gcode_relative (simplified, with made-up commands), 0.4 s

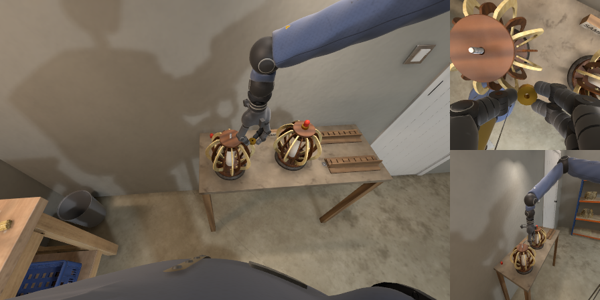R 650 -36 260, 0 -1 -100, 51 -86 1, 22, tips 0 -22 176, 15 23 178, -15 21 178. Base. Head 8 53. Camera 131 6 865, 60 8 -80, 14 -99 0

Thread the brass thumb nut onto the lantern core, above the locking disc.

G91 G1 X8.4 Y53.0 Z30.0 A-0.6 B-0.1 C31.7 S7.3
